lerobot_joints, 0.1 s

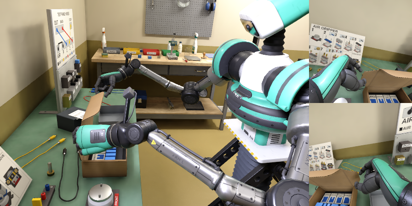R joints 24 36 6 95 66 -64 29, 588 -298 204, 24 73 -64, 96 -25 7, 13, tips 15 27 125, 15 67 126, 6 43 74, -10 40 66, -21 39 59. L joints 49 45 -46 102 47 -39 76, 606 80 210, 24 -76 -60, -97 -22 -11, 12, tips 15 -28 125, 15 -66 125, 6 -44 74, -10 -40 66, -21 -39 59. Torso joints 313. Base. Camera 512 679 570, -15 -91 -38, -99 14 6
{"right_j1.pos": 24.5, "right_j2.pos": 36.0, "right_j3.pos": 5.7, "right_j4.pos": 94.7, "right_j5.pos": 65.9, "right_j6.pos": -63.6, "right_j7.pos": 29.3, "right_grip.pos": 13, "right_thumb_x.pos": 15.5, "right_thumb_y.pos": 27.2, "right_thumb_z.pos": 124.6, "right_index_x.pos": 15.0, "right_index_y.pos": 66.9, "right_index_z.pos": 126.0, "right_middle_x.pos": 5.9, "right_middle_y.pos": 43.1, "right_middle_z.pos": 74.2, "right_ring_x.pos": -9.8, "right_ring_y.pos": 39.8, "right_ring_z.pos": 66.0, "right_little_x.pos": -21.2, "right_little_y.pos": 39.0, "right_little_z.pos": 59.4, "left_j1.pos": 48.5, "left_j2.pos": 44.7, "left_j3.pos": -46.4, "left_j4.pos": 101.8, "left_j5.pos": 47.2, "left_j6.pos": -38.9, "left_j7.pos": 75.9, "left_grip.pos": 13, "left_thumb_x.pos": 14.7, "left_thumb_y.pos": -27.7, "left_thumb_z.pos": 124.5, "left_index_x.pos": 15.2, "left_index_y.pos": -66.1, "left_index_z.pos": 125.1, "left_middle_x.pos": 6.4, "left_middle_y.pos": -43.6, "left_middle_z.pos": 74.4, "left_ring_x.pos": -9.7, "left_ring_y.pos": -40.2, "left_ring_z.pos": 65.9, "left_little_x.pos": -21.3, "left_little_y.pos": -39.1, "left_little_z.pos": 59.4, "t1.pos": 313.4, "forward.pos": 0.0, "left.pos": 0.0, "turn_left.pos": 0.0}

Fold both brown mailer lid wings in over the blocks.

{"right_j1.pos": 26.8, "right_j2.pos": 33.2, "right_j3.pos": 5.0, "right_j4.pos": 89.9, "right_j5.pos": 67.0, "right_j6.pos": -61.2, "right_j7.pos": 28.4, "right_grip.pos": 14, "right_thumb_x.pos": 15.4, "right_thumb_y.pos": 27.3, "right_thumb_z.pos": 124.6, "right_index_x.pos": 14.7, "right_index_y.pos": 67.1, "right_index_z.pos": 125.8, "right_middle_x.pos": 5.8, "right_middle_y.pos": 43.2, "right_middle_z.pos": 73.9, "right_ring_x.pos": -9.8, "right_ring_y.pos": 40.0, "right_ring_z.pos": 65.4, "right_little_x.pos": -21.0, "right_little_y.pos": 39.0, "right_little_z.pos": 59.4, "left_j1.pos": 49.7, "left_j2.pos": 42.0, "left_j3.pos": -47.8, "left_j4.pos": 96.1, "left_j5.pos": 52.8, "left_j6.pos": -37.5, "left_j7.pos": 72.3, "left_grip.pos": 13, "left_thumb_x.pos": 14.8, "left_thumb_y.pos": -27.2, "left_thumb_z.pos": 124.3, "left_index_x.pos": 14.5, "left_index_y.pos": -65.6, "left_index_z.pos": 125.3, "left_middle_x.pos": 6.3, "left_middle_y.pos": -43.7, "left_middle_z.pos": 73.5, "left_ring_x.pos": -9.7, "left_ring_y.pos": -40.2, "left_ring_z.pos": 65.9, "left_little_x.pos": -21.2, "left_little_y.pos": -39.1, "left_little_z.pos": 58.9, "t1.pos": 313.4, "forward.pos": 0.0, "left.pos": 0.0, "turn_left.pos": 0.0}
